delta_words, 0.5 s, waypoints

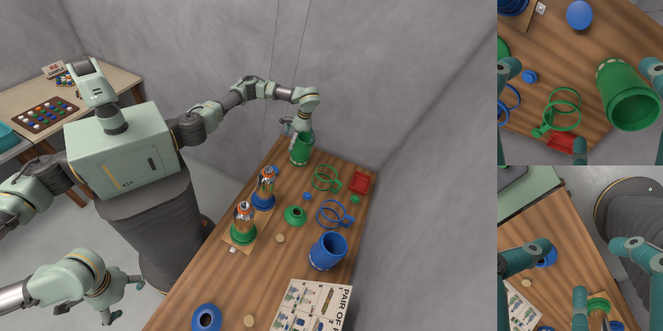R -317 729 115, 0 100 0, -3 0 100, 68, tips 0 -42 147, 36 21 147, -36 21 147. L 261 757 776, -1 100 0, -51 0 86, 129, tips 0 73 147, 63 -36 147, -63 -36 147. Base. Camera 1025, 3 78 63, 100 -4 0

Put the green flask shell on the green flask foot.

R left 1 open 1i500500500m499500500 L right 72 down 22 away 92 ccw 39 open 1t500501500i500500500m500500500 B500500500
